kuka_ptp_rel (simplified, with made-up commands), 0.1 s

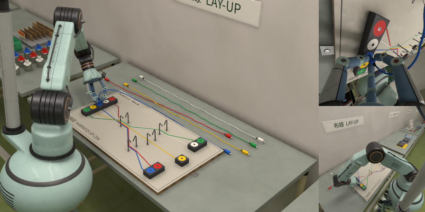R joints -46 47 88 -24 77 163, 346 255 44, -13 -61 -78, -17 -76 62, 16, tips 0 -15 143, 14 6 146, -15 7 146. Torso joints 291. Base. Camera -582 -1177 1044, 57 63 -52, 73 -68 -1

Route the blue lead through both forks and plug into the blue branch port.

PTP_REL {A1 -0.09, A2 -0.04, A3 -0.15, A4 0.06, A5 0.20, A6 -0.02}
GRIP(22.6)
SET_thumb({thumb_x 0.0, thumb_y -1.4, thumb_z 1.5})
SET_index({index_x 0.9, index_y 1.3, index_z 0.5})
